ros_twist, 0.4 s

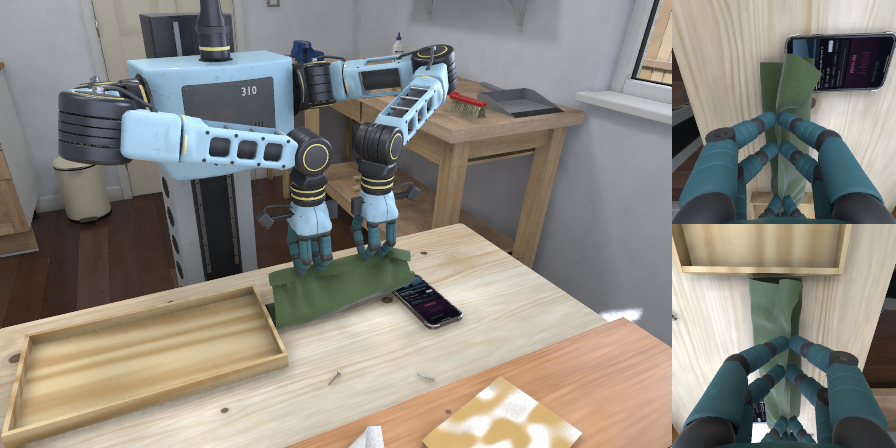R 405 9 91, 1 0 -100, -98 17 -1, 0, tips 19 -2 130, 19 12 131, -19 8 133, -19 -6 131. L 428 141 89, 1 0 -100, 99 -17 1, 0, tips 18 1 131, 19 -15 131, -19 -13 130, -19 2 130. Base. Camera 1027 -364 561, -73 50 -47, 56 83 1

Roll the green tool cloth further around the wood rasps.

right_twist: {linear: {x: -0.079, y: 0.016, z: -0.088}, angular: {x: 0.00, y: 0.00, z: 0.00}}
right_gripper: {position: 0.000}
right_thumb: {thumb_x: 0.000, thumb_y: 0.000, thumb_z: 0.000}
right_index: {index_x: 0.000, index_y: 0.000, index_z: 0.000}
right_middle: {middle_x: 0.000, middle_y: 0.000, middle_z: 0.000}
right_ring: {ring_x: 0.000, ring_y: 0.000, ring_z: 0.000}
left_twist: {linear: {x: -0.076, y: 0.015, z: -0.086}, angular: {x: 0.00, y: 0.00, z: 0.00}}
left_gripper: {position: 0.000}
left_thumb: {thumb_x: 0.000, thumb_y: 0.000, thumb_z: 0.000}
left_index: {index_x: 0.000, index_y: 0.000, index_z: 0.000}
left_middle: {middle_x: 0.000, middle_y: 0.000, middle_z: 0.000}
left_ring: {ring_x: 0.000, ring_y: 0.000, ring_z: 0.000}
cmd_vel: {linear: {x: 0.000, y: 0.000}, angular: {z: 0.000}}
